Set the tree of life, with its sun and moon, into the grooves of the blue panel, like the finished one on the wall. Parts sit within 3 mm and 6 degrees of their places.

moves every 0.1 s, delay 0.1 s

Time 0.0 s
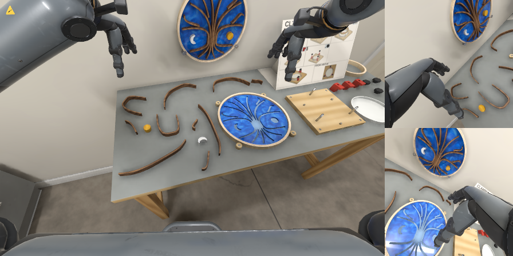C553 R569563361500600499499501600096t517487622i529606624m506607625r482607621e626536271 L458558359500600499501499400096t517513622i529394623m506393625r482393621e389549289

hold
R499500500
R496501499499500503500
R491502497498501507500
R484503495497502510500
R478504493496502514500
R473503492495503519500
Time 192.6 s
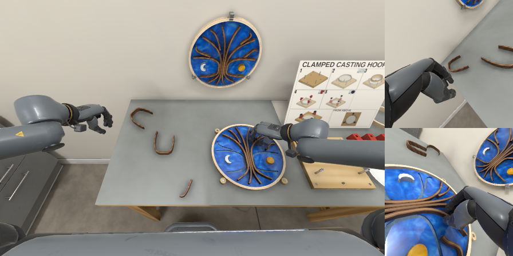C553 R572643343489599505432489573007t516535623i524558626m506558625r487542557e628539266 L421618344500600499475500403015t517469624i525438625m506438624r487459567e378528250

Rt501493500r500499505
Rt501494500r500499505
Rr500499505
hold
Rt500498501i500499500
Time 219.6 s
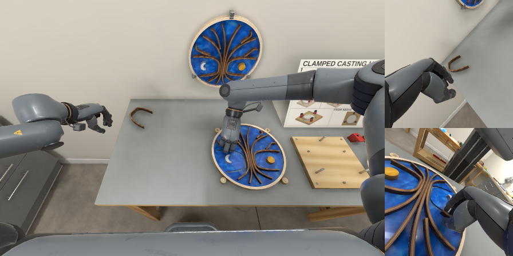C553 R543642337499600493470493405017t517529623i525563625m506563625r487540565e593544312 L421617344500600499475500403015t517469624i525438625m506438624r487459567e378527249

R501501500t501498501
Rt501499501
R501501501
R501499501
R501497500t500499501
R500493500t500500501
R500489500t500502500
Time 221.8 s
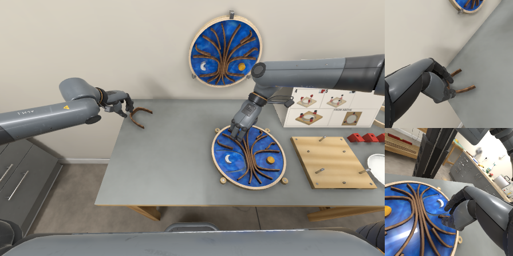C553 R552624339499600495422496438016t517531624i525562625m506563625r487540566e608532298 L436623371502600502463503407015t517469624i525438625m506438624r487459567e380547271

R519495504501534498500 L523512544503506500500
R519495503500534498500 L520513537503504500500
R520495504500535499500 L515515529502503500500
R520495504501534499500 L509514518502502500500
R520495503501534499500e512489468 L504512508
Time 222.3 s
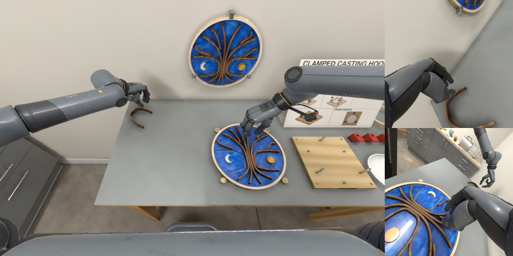C553 R564621342499600496400500507016t517531624i525562625m506563625r487540566e621526278 L448632392503600505455506411015t517469624i525438625m506438624r487459567e393560292

R519495503501534499500 L500507502
R519495503501535498500
R519495503500534499500
R519495504501533500500
R519496504501533499500
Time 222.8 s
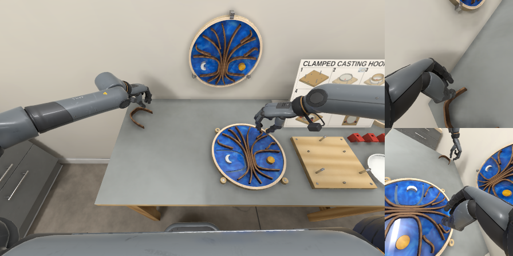C553 R576619344499600498425501566016t517531624i525562625m506563625r487540566e626524261 L448633393503600506455506411015t517469624i525438625m506438624r487459567e394562292

R517496504501532499500
R515496503501529500500
R514496503501526500500
R512497503501520499500
R508498502501513499500
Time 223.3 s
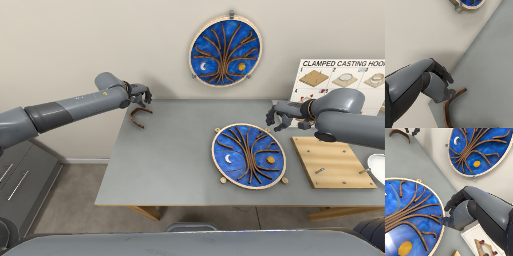C553 R583617346499600499464501593016t517531624i525562625m506563625r487540566e628526253 L448633393503600506455506411015t517469624i525438625m506438624r487459567e394562292

R504499501501507500500
R501499501500503500500
hold
R500500500
hold
L500502500
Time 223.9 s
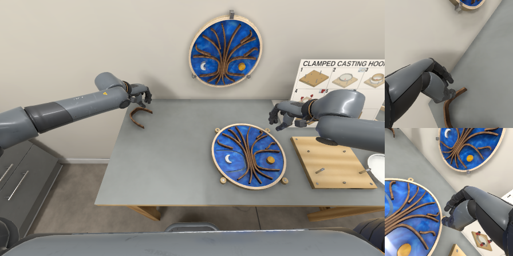C553 R584616346500600499473501596016t517531624i525562625m506563625r487540566e628526252 L448633393503600506455506411015t517469624i525438625m506438624r487459567e394562292

L500506499
L500513499499501500500e503502503
L500517500e504504503
L500517501e504507502
L500516499
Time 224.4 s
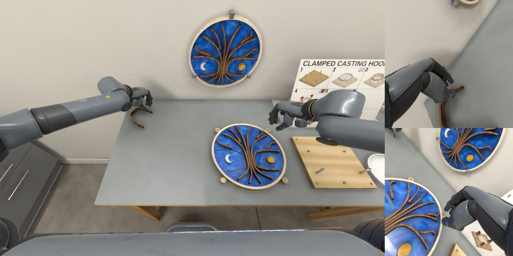C553 R584616346500600499473501596016t517531624i525562625m506563625r487540566e628526252 L448640392503600505454506411015t517469624i525438625m506438624r487459567e395564293

L499511499
L499506500
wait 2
Lt500499500i500501500
L500500500t500495500i500505500m500504501
hold
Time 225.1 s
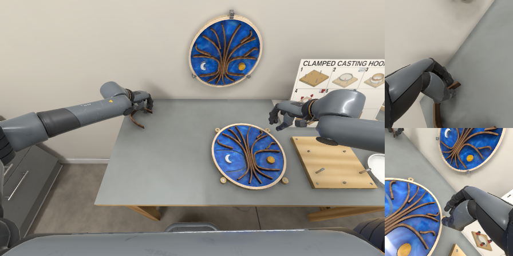C553 R584616346500600499473501596016t517531624i525562625m506563625r487540566e628526252 L448643392503600505454506411015t517469624i525438625m506438624r487459567e396566293

Lt500495500i499505500m500505500
Lt500495500i499505500m500506500
Lt500495500i499506500m500506500
Lt500500499i500501500m500503500
Lt501491497i500505498m500503498r500500499
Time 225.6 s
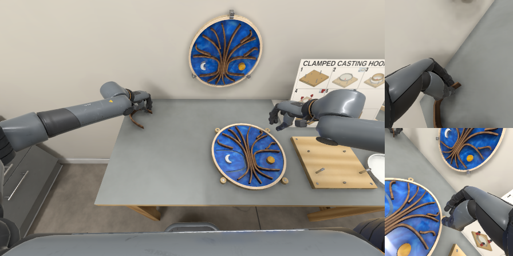C553 R584616346500600499473501596016t517531624i525562625m506563625r487540566e628526252 L448643393503600505454506411003t517464624i524445626m506445626r487459567e396566294

Lt502479492i499509496m500508495r500500497
Lt504470486i499514493m500512492
Li499515493r500500497
Lt504471487i499516493m500513493r500500497
Lt504472487r500500497
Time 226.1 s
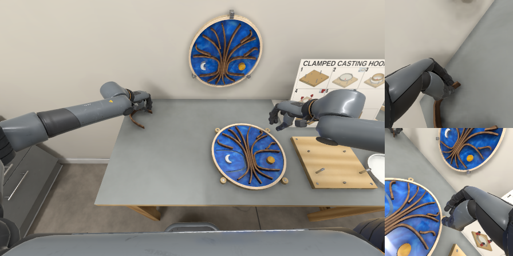C553 R584616346500600499473501596016t517531624i525562625m506563625r487540566e628526252 L448644392503600505454506411000t517461623i524445625m506445624r487459563e396566293

Lr500500497
hold
Lr500499497
L500497500
L500492500
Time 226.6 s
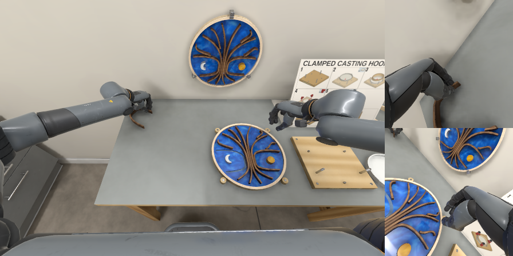C553 R584616346500600499473501596016t517531624i525562625m506563625r487540566e628526252 L448643392503600505454506411000t517461623i524445625m506445624r487459558e396566293

L500487500r500499498
L500483500
L504477497500503500500
L509473492500506500500
L517477485500513501500
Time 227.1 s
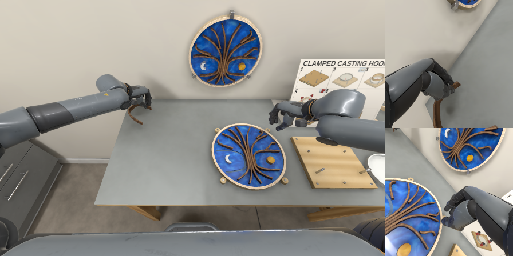C553 R585616346500600499473501596016t517531624i525562625m506563625r487540566e628526252 L449634391503600505452506413000t517461623i524445625m506445624r486458556e394562293

L526486477499521502500
L532494473499525502500
L533498472499526501500
L533500472499526501500
L534500472499526501500
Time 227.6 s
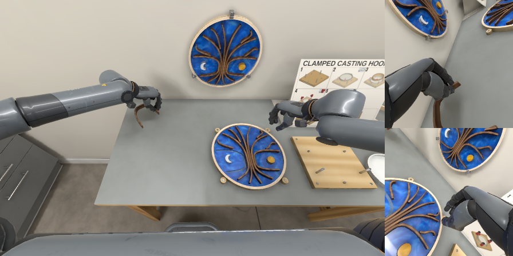C553 R584616346500600499473501596016t517531624i525562625m506563625r487540566e628526252 L464629378502600503420504440000t517461623i524445625m506445624r486458556e393556293

L534500472498526501500
L534500472498526501500e510502510
L533500472499525501500e511502511
L533499472499526500500e513504512
L533500472499526500500
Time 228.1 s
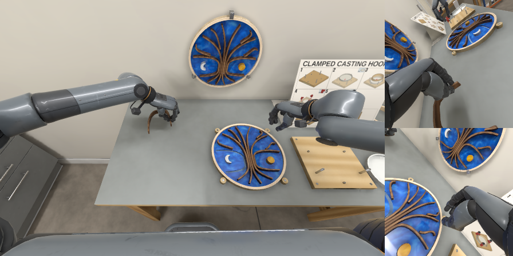C553 R584616346500600499473501596016t517531624i525562625m506563625r487540566e628526252 L484629360502600500400502490000t517461623i524445625m506445624r486458556e399558299

L533500473499525501500
L533500472498525501500
L533499472498526500500
L533500472499526500500
L533500473499525500500
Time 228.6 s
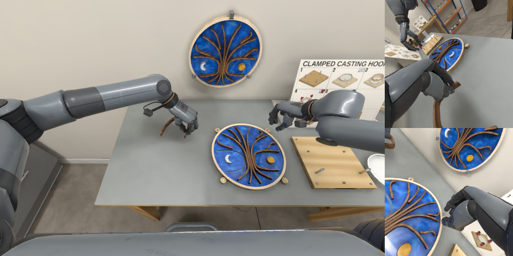C553 R584616346500600499473501596016t517531624i525562625m506563625r487540566e628526252 L500629346501600498406501534000t517461623i524445625m506445624r486458556e408561305

L533500473499525500500e529504515
L533500472499525499500e532503515
L533500472498525499500e536504514
L533499472498526499500
L533499472499526499500
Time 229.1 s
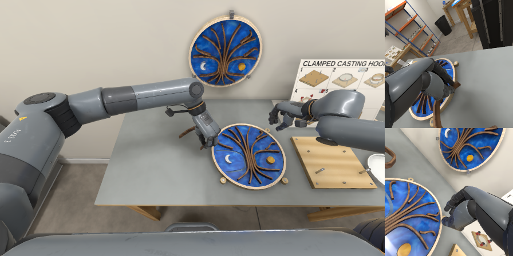C553 R584616346500600499473501596016t517531624i525562625m506563625r487540566e628526252 L518629331500600495433504575000t517461623i524445625m506445624r486458556e425564313

L533500472499525499500
L533500472499525499500
L532501472499525499500
L529504475499522499500
L525508479499519499500
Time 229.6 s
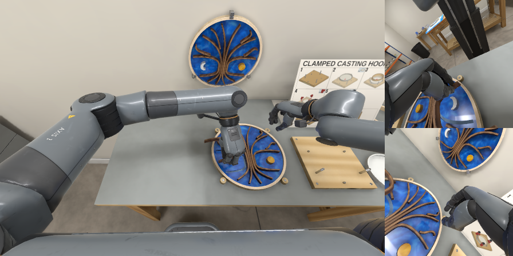C553 R584616346500600499473501596016t517531624i525562625m506563625r487540566e628526252 L536629315499600493477507597000t517461623i524445625m506445624r486458556e449567316

L517512486500513499500t505473488i499517493e528502496
L509513493500507499500
L503509498
hold
hold
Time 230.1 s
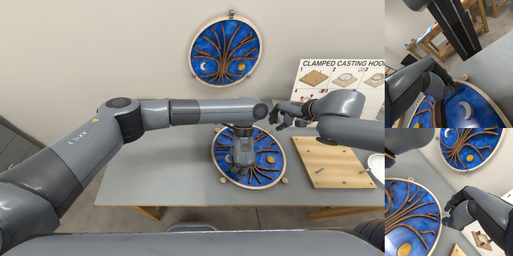C553 R584616346500600499473501596016t517531624i525562625m506563625r487540566e628526252 L542634310499600492493508599000t517461623i524445625m506445624r486458556e463569314

hold
hold
L499501500
L499504500501500501500
L499505500
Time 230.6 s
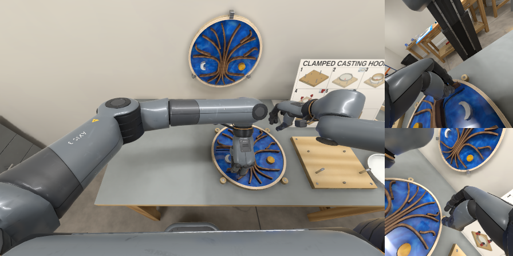C553 R584616346500600499473501596016t517531624i525562625m506563625r487540566e628526252 L542635310498600493493507600000t517461623i524445625m506445624r486458556e463569314

L500505500
L500505500
L500505500
L501505500
L501505501
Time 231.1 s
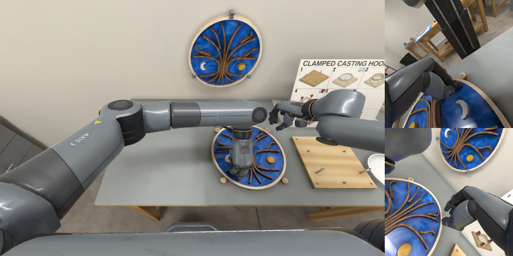C553 R584616346500600499473501596016t517531624i525562625m506563625r487540566e628526252 L542638310498600493493507600000t517461623i524445625m506445624r486458556e463570314

L501505501
L500505500
L500505500
L500505500
L500505500
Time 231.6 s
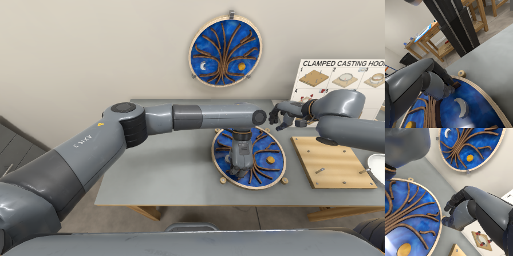C553 R584616346500600499473501596016t517531624i525562625m506563625r487540566e628526252 L543641310498600493493507600000t517461623i524445625m506445624r486458556e465572313

L500504500
L500503500
L500500500
hold
hold
hold
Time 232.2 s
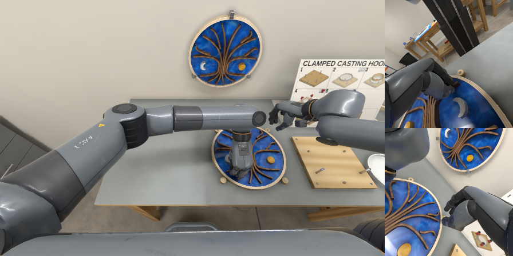C553 R584616346500600499473501596016t517531624i525562625m506563625r487540566e628526252 L543641310498600493493507600000t517461623i524445625m506445624r486458556e465572313

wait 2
Lt503482493i499512495m500509496
Lt501496499i500503499m500502499
Lt500501500i500499500m500499500
Lt500501500i500499500m500499500
Lt500501500i500498500m500498500
Lt500502500i500498500m500498500
L499500500t500506500i501492500m500494500r500501503
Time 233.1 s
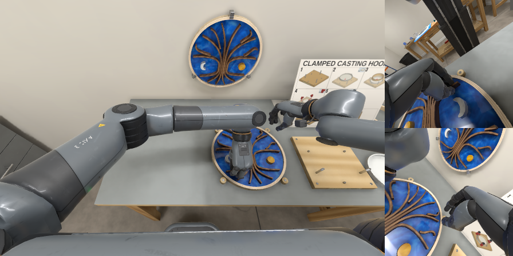C553 R584616346500600499473501596016t517531624i525562625m506563625r487540566e628526252 L543641310498600493493507600005t517464624i524442625m506443625r486458556e465572313

Li501494500r500501505
Li500497500r500501505
Lt500501500r500501506
Lr500501505
Li500500499r500501504
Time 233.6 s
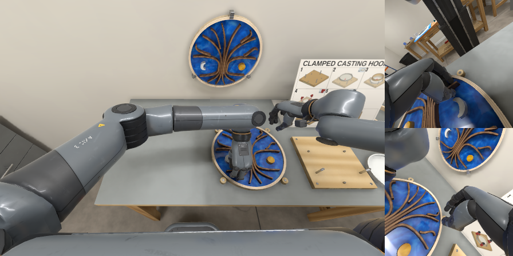C553 R584616346500600499473501596016t517531624i525562625m506563625r487540566e628526252 L542641310498600493493507600015t517469624i525437625m506437625r487460564e465572313

hold
L500499500r500500501
L500499501
hold
L500498501
L500496500
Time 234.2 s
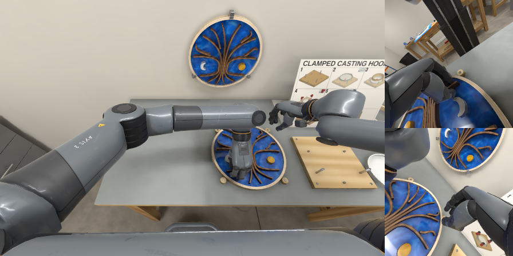C553 R584616346500600499473501596016t517531624i525562625m506563625r487540566e628526252 L543641311498600493493507600015t517469624i525437624m506437625r487460566e465572313

L500493500
L499490500
L499488500
L500489500
L500492500
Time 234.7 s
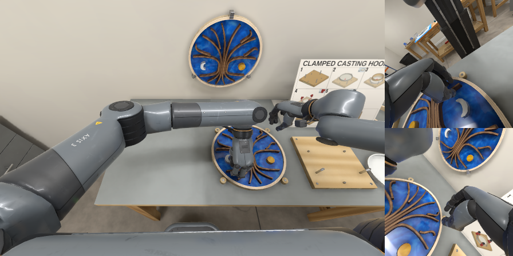C553 R584616346500600499473501596016t517531624i525562625m506563625r487540566e628526252 L543636311498600493493506600015t517469624i525437624m506437625r487460566e464570314

L500496500
hold
hold
Re500494503 L500495500e501494500
L500489499
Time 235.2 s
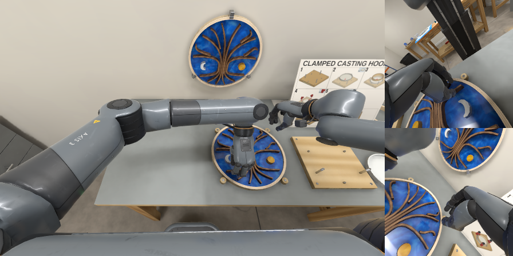C553 R584616346500600499473501596016t517531624i525562625m506563625r487540566e628526252 L543635311498600493493507600015t517469624i525437624m506437625r487460566e463570314

L501490499500499501500
L501493499500498503500
L501496499500498502500
hold
hold
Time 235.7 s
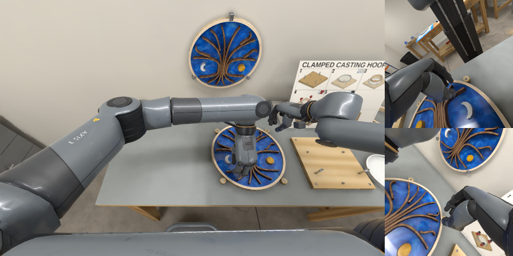C553 R584618346500600499473501596016t517531624i525562625m506563625r487540566e628526253 L543632310496600493491506599015t517469624i525437624m506437625r487460566e463568314

hold
L499504500
L499508500
L500513500501500501500
L500517500
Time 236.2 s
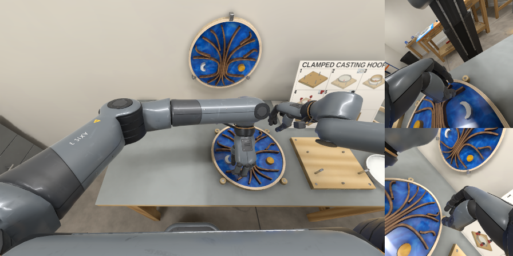C553 R584618346500600499473501596016t517531624i525562625m506563625r487540566e628526253 L543635310496600493491506599015t517469624i525437624m506437625r487460566e464569314

L500517500
L500514500
L499509500
L499505500
hold
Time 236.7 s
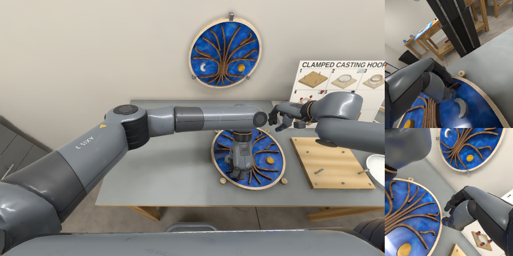C553 R584618346500600499473501596016t517531624i525562625m506563625r487540566e628526253 L543642310495600494491505599015t517469624i525437624m506437625r487460566e466573312

L500501500
hold
hold
Lt500497500i500502500m500504500
Lt500495500i500504500m500506500
Lt500495500
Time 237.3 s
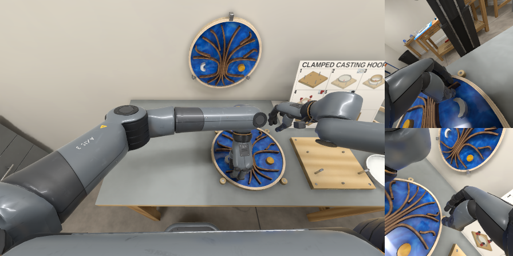C553 R584618346500600499473501596016t517531624i525562625m506563625r487540566e628526253 L543642310495600494491505599013t517468624i525438624m506439625r487460566e466573312

Lt500495500i500504500m500506499
Lt500495500i500504500m500506499
Lt500499500i500504500m500501500
Lt500500499i500505500
Li500505500
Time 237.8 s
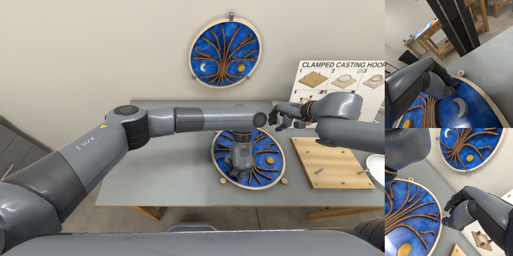C553 R584618346500600499473501596016t517531624i525562625m506563625r487540566e628526253 L543642310495600494491505599004t517464624i524444625m506444625r487460566e466573312

Lt501487496i500504498m500507497r500500499
Lt503476491i499508495m500512494r500500497
Lt504468486i499513493m500515492
Lt504471487r500500497
Lr500500497
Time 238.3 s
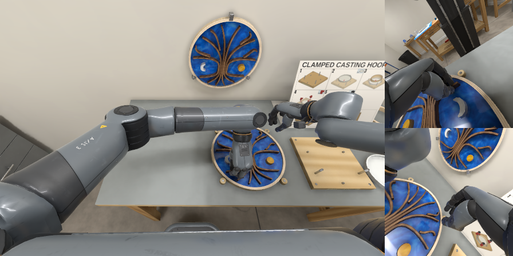C553 R584618346500600499473501596016t517531624i525562625m506563625r487540566e628526253 L543642311495600494491505599000t516461623i524445624m506445625r487460564e466573312

hold
Lr500500497
hold
L500500500500500499500r500499497
hold
L499500499500501499500
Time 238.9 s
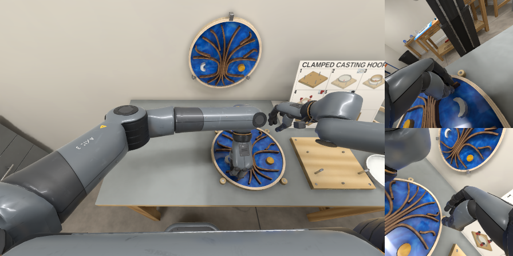C553 R584618346500600499473501596016t517531624i525562625m506563625r487540566e628526253 L543642311496600494491506599000t516461623i524445624m506445625r487459558e465573312

L499500499500502499500t505472487r500499499
hold
L500501500
L500502500
L500502500
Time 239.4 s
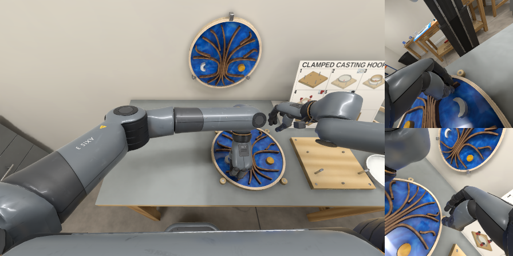C553 R584618346500600499473501596016t517531624i525562625m506563625r487540566e628526253 L543643310497600494493506600000t516461623i524445624m506445625r487458557e465573312

L500501500500499499500
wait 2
Lt503479491i499511496m500512494r500499499
Lt501493498i500504499m500504498r500499500
Lt500501500i500499500m500499500r500501500
Lt500501500i500499500m500499500r500501501
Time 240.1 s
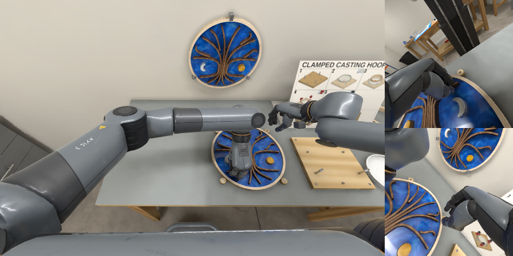C553 R584618346500600499473501596016t517531624i525562625m506563625r487540566e628526253 L543643310498600494492506600001t517461623i524444625m506444625r486457557e465574312

Lt500501500i500498500m500498500
Lt500502500i500498500m500498500
Lt500506500i501494500m500494500r500500501
Lr500501505
Li500497500r500502506
Lr500501506
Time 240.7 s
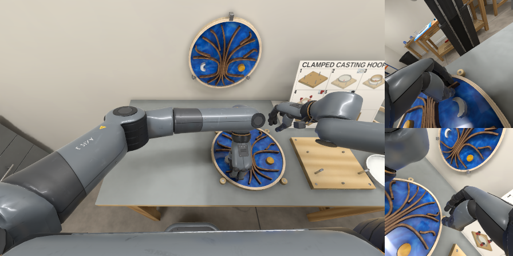C553 R584618346500600499473501596016t517531624i525562625m506563625r487540566e628526253 L543643310498600494492506600013t516467624i525438624m506438625r487459559e465574312

Lm500499500r500500504
Lr500500503
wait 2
Lm500500499
L500499501
hold
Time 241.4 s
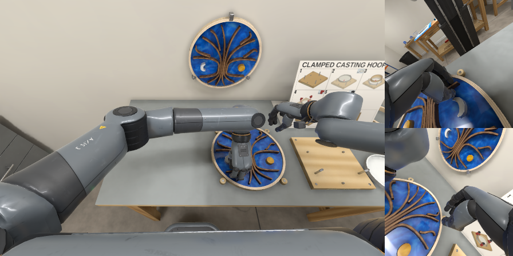C553 R584618346500600499473501596016t517531624i525562625m506563625r487540566e628526253 L543643310498600494492506600015t516469623i525437624m506438624r487460566e465574312

L500496500
L500493500m500500501
L499490500
L499489500
L500489500e499494503
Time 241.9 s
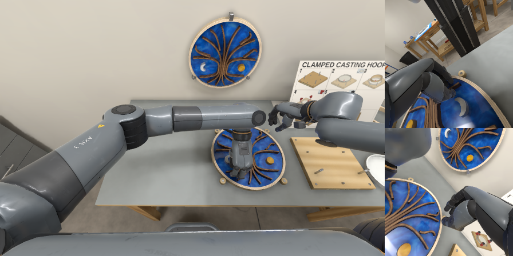C553 R584618346500600499473501596016t517531624i525562625m506563625r487540566e628526253 L543640311498600494492506600015t516469623i525437624m506437625r487460566e464572313

L500491500e501494503
L500495500e501496502
hold
hold
hold
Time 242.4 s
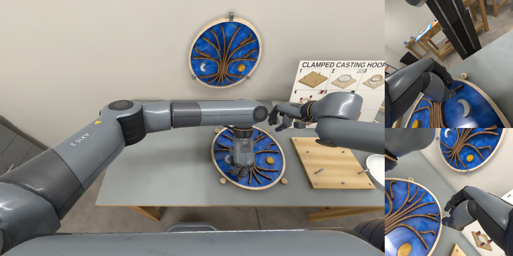C553 R584618346500600499473501596016t517531624i525562625m506563625r487540566e628526253 L543637311497600494492506600015t516469623i525437624m506438625r487460566e464570314

L499492500t501506500i501495500m500494500
L496485500500498500500t501511500i501489500m500489500
L487480503500492501500t500516500i501484500m500484500
L478479506500485501500t500517500i502483500m500483500
L468484509500479501500t500513500i501488500
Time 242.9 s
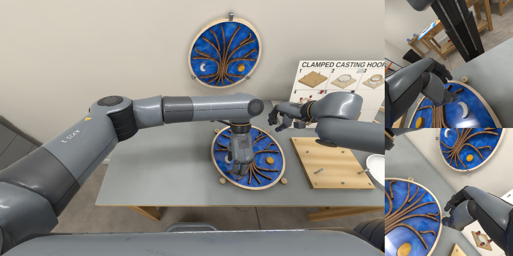C553 R584618346499600499473501596016t517531624i525562625m506563625r487540566e627526253 L537629312497600494480505598047t517484624i526421625m506421625r487460566e453568316

L461492510500476501500e442494500
L458495510501474501500
L459496510501473502500
L460497510500474502500
L460497510500474501500
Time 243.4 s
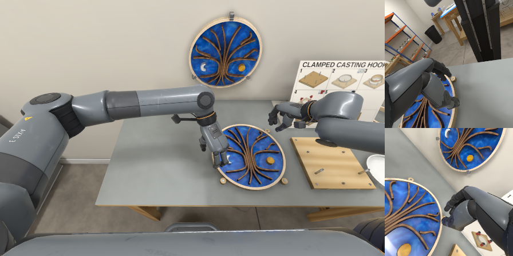C553 R585617346500600499473501596016t517531624i525562625m506563625r487540566e628526252 L518625317498600495439503579060t517492624i527415625m506415625r487460566e427565314

L460497510501474501500e450488476
L460497511501474501500e455485474
L459497511500474501500e457484470
L459497511500474501500
L460497510501474501500
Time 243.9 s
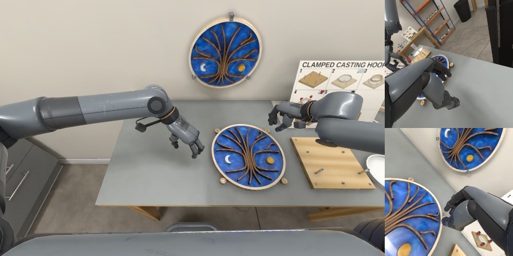C553 R584618346500600499473501596016t517531624i525562625m506563625r487540566e628526253 L496624324499600495408501540060t517492624i527415625m506415625r487460566e400559300

L460497510501474501500
L460497511501474501500
L460497511501474501500
L460497511501474501500
L460497511501474501500
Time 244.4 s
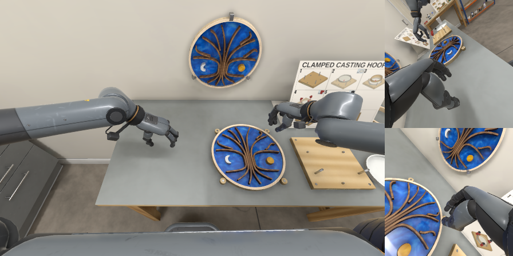C553 R584618346500600499473501596016t517531624i525562625m506563625r487540566e628526253 L474622330499600496401499489060t517492624i527415625m506415625r487460566e384549280

L460497510500474501500
L460497510500474501500
L460497511501474500500
L460497511501473500500
L460497511501473501500
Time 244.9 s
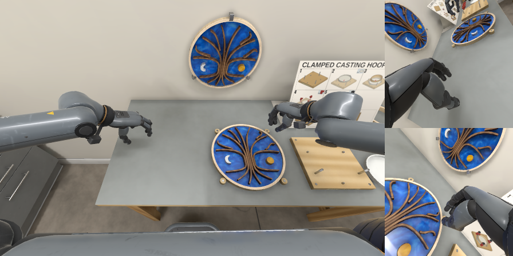C553 R584618346500600499473501596016t517531624i525562625m506563625r487540566e628526253 L451621336500600497418499442060t517492624i527415625m506415625r487460566e378538263

L460497511501474501500
L460497510501474500500
L460497510501474500500
L464497510500477500500
L471497508500480500500
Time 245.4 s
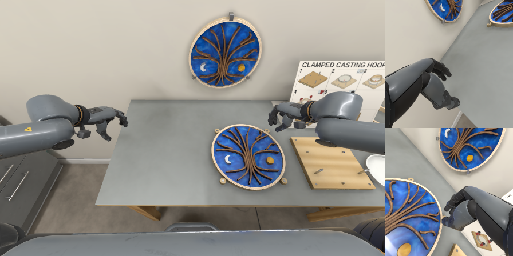C553 R584618346500600499473501596016t517531624i525562625m506563625r487540566e628526253 L428619343501600498460499408060t517492624i527415625m506415625r487460566e378530252

L479498506500485500500
L487499504501491500500
L494500502501496500500
L498500500
hold
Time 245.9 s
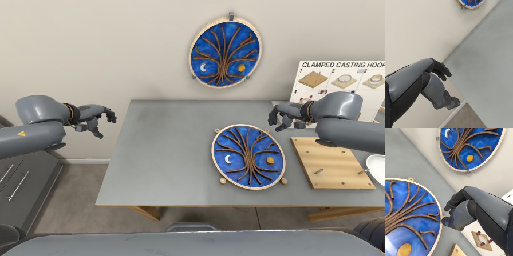C553 R584618346500600499473501596016t517531624i525562625m506563625r487540566e628526253 L421618345501600499475500403060t517492624i527415625m506415625r487460566e378528250

hold
hold
hold
hold
hold
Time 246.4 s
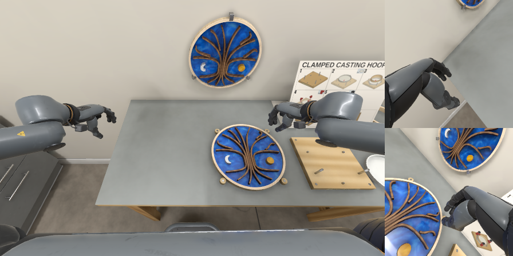C553 R584618346500600499473501596016t517531624i525562625m506563625r487540566e628526253 L421618345501600499475500403060t517492624i527415625m506415625r487460566e378528250

hold
hold
